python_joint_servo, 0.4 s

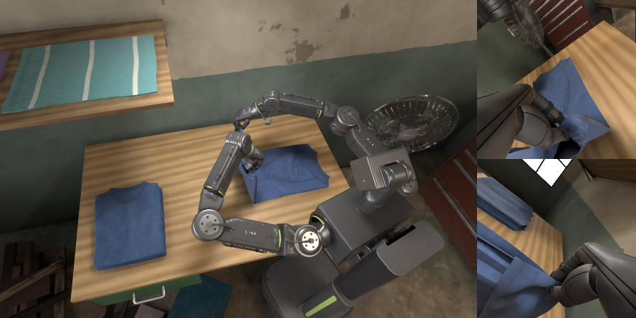R joints 103 1 -93 53 110 -49 -10, 623 141 260, 8 15 -99, 49 86 17, 0, tips 13 31 105, 18 44 106, 5 43 107, -10 38 102, -23 40 92. L joints 114 61 -94 113 123 -80 -38, 415 193 259, 0 18 -98, 1 98 18, 1, tips 13 -29 105, 19 -43 106, 2 -42 105, -10 -40 103, -23 -40 92. Torso joints 678. Base. Camera -93 557 1202, 50 -29 -82, -48 -88 2
right.servo_j([1.795, 0.019, -1.619, 0.931, 1.912, -0.862, -0.183])
right.gripper.move(0.000)
right.move_thumb(0.013, 0.031, 0.105)
right.move_index(0.018, 0.044, 0.106)
right.move_middle(0.005, 0.043, 0.107)
right.move_ring(-0.010, 0.038, 0.102)
right.move_little(-0.023, 0.040, 0.092)
left.servo_j([1.991, 1.069, -1.643, 1.966, 2.154, -1.390, -0.661])
left.gripper.move(0.001)
left.move_thumb(0.013, -0.029, 0.105)
left.move_index(0.019, -0.043, 0.106)
left.move_middle(0.002, -0.042, 0.105)
left.move_ring(-0.010, -0.040, 0.103)
left.move_little(-0.023, -0.040, 0.092)
torso.move(0.678)
base.move(0.000, 0.000, 0.000)

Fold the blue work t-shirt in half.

right.servo_j([1.791, -0.002, -1.616, 0.915, 1.904, -0.853, -0.185])
right.move_thumb(0.017, 0.064, 0.087)
right.move_index(0.015, 0.022, 0.095)
right.move_middle(0.004, 0.030, 0.100)
right.move_ring(-0.010, 0.039, 0.103)
left.servo_j([1.991, 1.086, -1.640, 1.966, 2.156, -1.400, -0.666])
left.gripper.move(0.000)
left.move_thumb(0.017, -0.064, 0.087)
left.move_index(0.015, -0.026, 0.097)
left.move_middle(0.004, -0.034, 0.100)
left.move_ring(-0.009, -0.035, 0.101)
base.move(0.000, -0.001, -0.005)
